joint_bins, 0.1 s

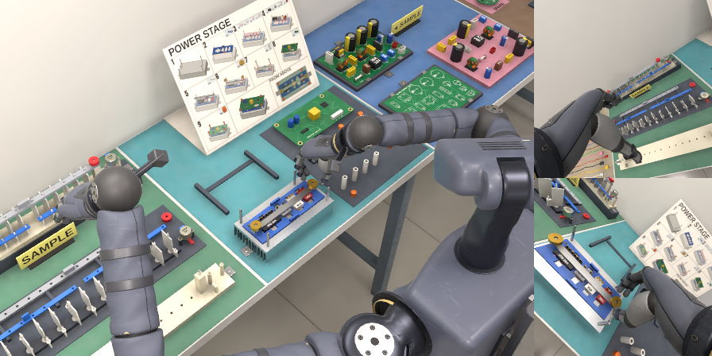R joints 67 43 -69 115 48 -78 51, 535 -116 95, 0 0 -100, 96 30 0, 28, tips 15 26 124, 24 69 125, 7 68 125, -10 40 66, -21 39 59. L joints 98 67 -59 93 74 -97 30, 540 420 353, 0 0 -100, -99 -17 0, 96, tips 15 12 123, 21 -106 124, 4 -106 125, -13 -107 122, -28 -104 102. Torso joints 628. Base. Camera -208 688 1333, 49 -44 -75, -65 -76 1

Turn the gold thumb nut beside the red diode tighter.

126 128 127 128 126 130 128 74 128 128 128 128 128 128 128 128 128 128 128 128 128 128 128 128 128 128 128 128 128 128 255 128 128 128 128 128 128 128 128 128 128 128 128 128 128 128 128 128 128 128
